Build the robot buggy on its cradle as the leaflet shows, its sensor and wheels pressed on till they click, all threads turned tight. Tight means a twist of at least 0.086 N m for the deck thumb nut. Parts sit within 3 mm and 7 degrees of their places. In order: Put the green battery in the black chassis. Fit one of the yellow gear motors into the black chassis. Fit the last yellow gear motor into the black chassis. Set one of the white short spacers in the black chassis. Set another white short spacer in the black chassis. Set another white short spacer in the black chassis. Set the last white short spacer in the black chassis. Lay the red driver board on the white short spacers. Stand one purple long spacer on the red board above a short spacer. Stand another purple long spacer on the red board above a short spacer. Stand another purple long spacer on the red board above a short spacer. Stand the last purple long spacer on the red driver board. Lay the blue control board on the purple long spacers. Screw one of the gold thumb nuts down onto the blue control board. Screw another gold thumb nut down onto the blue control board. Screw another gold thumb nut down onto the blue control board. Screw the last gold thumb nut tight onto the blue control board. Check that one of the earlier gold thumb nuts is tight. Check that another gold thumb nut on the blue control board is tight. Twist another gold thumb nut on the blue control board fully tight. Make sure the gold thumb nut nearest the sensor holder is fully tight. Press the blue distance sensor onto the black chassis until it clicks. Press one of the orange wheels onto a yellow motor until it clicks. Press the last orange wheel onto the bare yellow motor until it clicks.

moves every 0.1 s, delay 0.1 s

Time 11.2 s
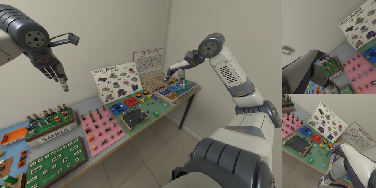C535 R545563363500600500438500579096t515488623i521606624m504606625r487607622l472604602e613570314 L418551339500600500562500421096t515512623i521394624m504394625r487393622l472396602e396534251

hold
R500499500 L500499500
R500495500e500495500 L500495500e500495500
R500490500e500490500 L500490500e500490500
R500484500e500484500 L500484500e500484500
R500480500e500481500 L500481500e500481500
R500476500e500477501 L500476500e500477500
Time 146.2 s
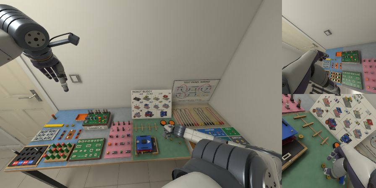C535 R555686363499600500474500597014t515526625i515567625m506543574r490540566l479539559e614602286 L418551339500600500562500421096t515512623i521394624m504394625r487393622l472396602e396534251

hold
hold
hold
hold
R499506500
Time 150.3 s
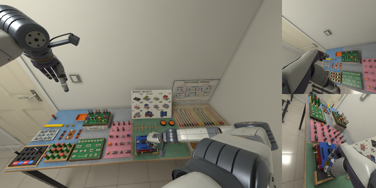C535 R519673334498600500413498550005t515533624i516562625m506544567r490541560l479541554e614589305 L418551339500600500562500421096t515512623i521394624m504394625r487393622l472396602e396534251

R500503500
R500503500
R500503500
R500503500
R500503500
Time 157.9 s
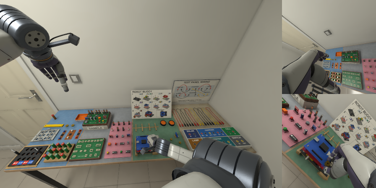C535 R519676334501600500452500587009t515529624i516564625m506543568r490540560l478540554e610609287 L418551339500600500562500421096t515512623i521394624m504394625r487393622l472396602e396534251

R499499498499446501500
R500499499499483501500i500497500
R501500499499525501500t500505500i501495499
R501500497500549501500t501511498i502492497m500500497r500500497l500500498e488568428
R503499498500556500500t501515497i502490496
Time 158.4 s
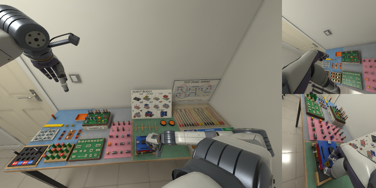C536 R519676333500600499429501571006t515530624i516558625m506544574r490540566l479539559e611606289 L418552339500600500562500421096t515512623i521394624m504394625r487393622l472396602e396534250

R501499499500558499500t502511497i502489496m500500497r500500497l501500497
R500500500500558499500t502510497i501486495m500500497r500500497
R499500500500559499500m500500497r500500497l501501497e425555456
R499499499500560499500t503511497m500500497r500500497
R499499498500559499500i502488496m500500497r500500497l500500498e417534482
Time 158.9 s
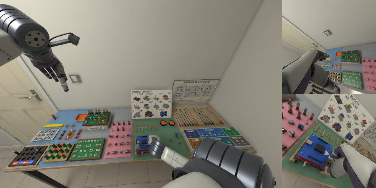C535 R520676334500600499524501597005t514532624i516558625m506544569r490540561l480540555e579637262 L418551339500600500562500421096t515512623i521394624m504394625r487393622l472396602e396534251

R498499498500557499500t503511497i502490496l500500498
R498499499500525499500t501504499i501495499m500500499r500500499l500500499
R498500500500480499500t499499500i500500499m500500502r500500502l500500501e526493504
R500500500500450500500t499496500i499501499r500500502
R501500499500441501500t500496500i500502499e582468518
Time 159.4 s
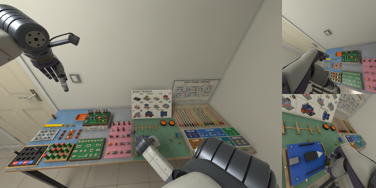C535 R520676334501600499556500583006t514531624i516561625m507544568r491540560l479540554e574639261 L418552339500600500562500422096t515512623i521394624m504394625r487393622l472396602e397534251

R501499500500440501500t500497500i500501500
R499499500500440501500t500499500e578447541
R498500500500441501500t500501500
R499500500500440501500t501502500m500500506r499500504l500500504
R499500500499441501500t501505500i500496500r499500506l500499505e538419580
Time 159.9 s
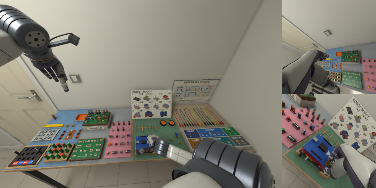C535 R519676333501600500456500590010t514529624i515563625m507544569r491540561l479540555e609612284 L418551339500600500562500421096t515512623i521394624m504394625r487393622l472396602e396534251

R499500499499443501500i500501500
R501499501499472501500t500504500l500500502
R501499502500515501500t500501500i500498500
R500500500500545501500t500505499i501492499m500499498r500501499l500501499e491563434
R502499499500555500500t501510497i501488497m500500497r500500497l501500497
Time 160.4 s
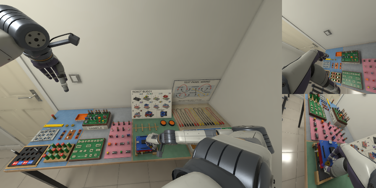C536 R519676333500600499425501566007t514531625i516561625m507544575r490540566l478539560e612604291 L418552339500600500562500421096t515512623i521394624m504394625r487393622l472396602e396534250

R501499500500558500500t502512496i502488496m500500497l501500497
R500500501500558499500t502512496i503485495m500500497r500500497l501501497
R499500501500559499500t502511497m500500497r500500497l501501497e427558453
R499499500500559499500i502487496m500500497r500500497
R499499500500559499500m500500497r500500497l500500498
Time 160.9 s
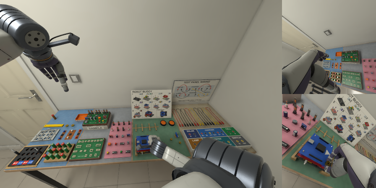C535 R520676334499600499518501598004t514533624i517559625m507544570r490540562l479540555e582635262 L418551339500600500562500421096t515512623i521394624m504394625r487393622l472396602e396534251

R499500500500560499500m500500497r500501497l500500498e416527489
R498500499500539498500t502507498i501493497m500500499r500500499l500500499
R498499500500496499500t500501500i500499500m500500502r500500501l500500501
R500500500500458499500t500498500i500502500m500500502e557485506
R502500500500443500500t500495500i500503500
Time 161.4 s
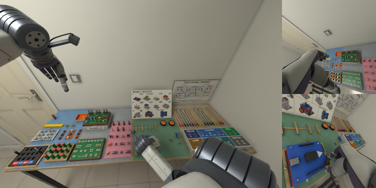C535 R520676333500600499561500579005t514532624i516561626m507544568r490540560l479540554e571640260 L418552339500600500562500422096t515512623i521394624m504394625r487393622l472396602e397534251

R501500500500440501500r500500501e583462525
R499500500500441501500
R498500500500441501500t499500500i500502500m500500501r500500501l501500501e572440550
R499499501499442501500t500501500
R500500501499443501500t501505500i499495500m499500505r500500505l500499505
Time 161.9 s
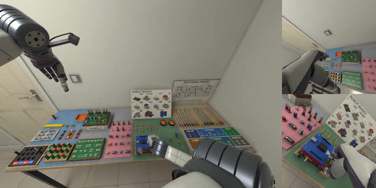C535 R519676333501600500462500592011t514528624i516564626m507544569r490540561l479540555e607614282 L418551339500600500562500421096t515512623i521394624m504394625r487393622l472396602e396534251

R499500500499445501500i499495500
R500500500499456501500t501504500i500494500
R501500502500494501500t500499500i500498499
R500500501500533501500t500504499i501493498l501500500e497541457
R501500499500554500500t501511497i501491497m500500497r500500497l501500497
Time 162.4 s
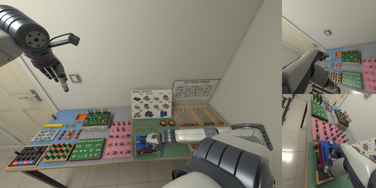C536 R519676333500600499419501559006t514531624i516560625m506544574r490540566l478539560e613599296 L418552339500600500562500421096t515512623i521394624m504394625r487393622l472396602e396534250

R502499500501559500500t503514496i502488496
R501499501501561500500t503513496m500500497r500500497e445574432
R500500501500557499500i502487496m500500497r500500497l501500497
R499499501500538499500m500500497r500500497
R500499500m500500497r500500497
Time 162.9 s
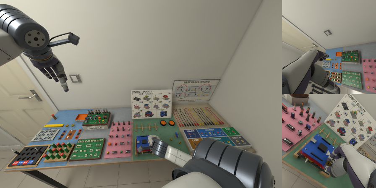C535 R519676333499600499504501600004t515534624i516560626m506544570r490540562l479539555e590631267 L418551339500600500562500421096t515512623i521394624m504394625r487393622l472396602e396534251

Rm500500497r500500497l500500498
R501499500500501500500t501507498i501490497m500500497l500500498
Rt501506498i501491497m500500497r500501498l500501498
Rt501508498i502490497m500500497
R500500500500513500500t501510497i502488496m500500497l500501499
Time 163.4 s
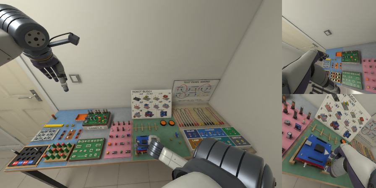C535 R519675333500600500510500599005t515533624i515560626m506545565r491540558l479540552e589631267 L418551339500600500562500421096t515512623i521394624m504394625r487393622l472396602e396534251

R501500500500535500500t501512497i502487496r499501499l500501499e453523485
R500500500500552500500t501512496
R499500500500557499500r500501499l500501499e421525491
R499500499t501506498i501494498
R500500499500489499500t500499500i500499500r500500501l500499500
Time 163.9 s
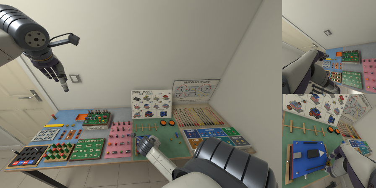C535 R519676334499600500572500569004t515533624i516560626m506545563r490541557l478541551e561642261 L418551339500600500562500421096t515512623i521394624m504394625r487393622l472396602e396534251

R502500499500455500500t500497500i500502499r500499501l500499501
R502500499500441500500t500496500i500504499e581470516
R501500500500440501500t500497500i500503500
R499500500499441501500t500498500
R498499501499441501500i499501500m500499505r500500503l501499503e570438552
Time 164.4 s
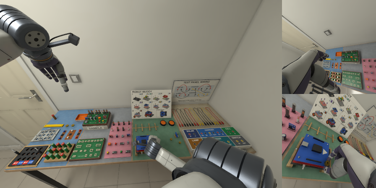C535 R519676334500600500501500600011t515529624i516564625m506545563r490540558l478540552e595627271 L418551339500600500562500421096t515512623i521394624m504394625r487393622l472396602e395534252

R498500500500439501500i499501500
R499500499500441501500t500504501i500494500m500499511r500500508l501499507
R499500498499442501500i501495500m500500508
R501500500499463501500t500505500i501494500l500500504
R501500502499506501500t499506500i500498500e501502496
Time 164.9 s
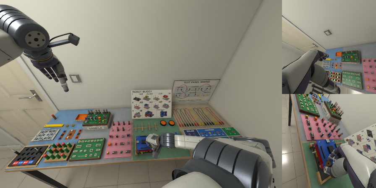C535 R518676333501600500415501553006t515531625i516561626m506543574r490540566l479539559e612592305 L418551339500600500562500421096t515512623i521394624m504394625r487393622l472396602e395534251

R500500500500540501500t500503499i500497499
R502500499500554500500t501509497i501494498m500500499r500500499l500500499
R502500500500558500500t503514495i502489496m500500497r500500497l500500497e459576425
R501500502500559499500t503513496i502485495l501500497
R500500502500560499500m500500497r500500497
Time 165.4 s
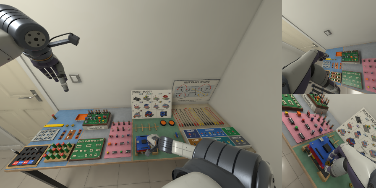C535 R519676334499600499471501596003t514534624i516561626m506544572r490540564l479539558e599624273 L418551339500600500562500421096t515512623i521394624m504394625r487393622l472396602e395534252

R500500501500560499500i502486495m500500497r500500497l501501498e421551462
R500499500500560499500m500500497l500500498
R499499499500561499500m500500497r500500497l500500498e416531487
R499499499500546499500t501509497i501492497m500500499r500500499l500500499
R499500500500505499500t500502499i500498499m500500501r500500501l500500501
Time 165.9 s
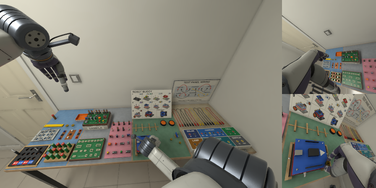C535 R519676334499600499568501574004t515533624i516560626m506544568r491540560l479539555e562642260 L418551339500600500562500421096t515512623i521394624m504394625r487393622l472396602e396534251

R500500500500465499500t500498500i500501500m500500502
R502499499500445500500t500496500i500503500e577474513
R502499499500440501500t500496500i500504500
R500500500500440501500e581452535
R498500501500441501500
